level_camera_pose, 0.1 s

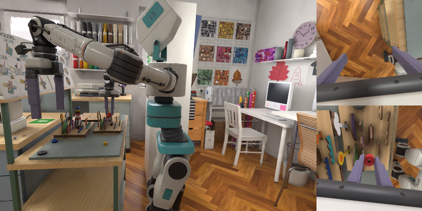R -337 276 1207, 0 100 -1, 100 0 -2, 28. L -360 127 572, 0 100 0, -4 0 100, 128. Base. Camera 416, 1 17 99, 100 -4 0
R416569552500600499600500498028 L410532393500600500496500600128 B500500500

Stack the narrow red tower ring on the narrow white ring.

R412565563500600500600500496000
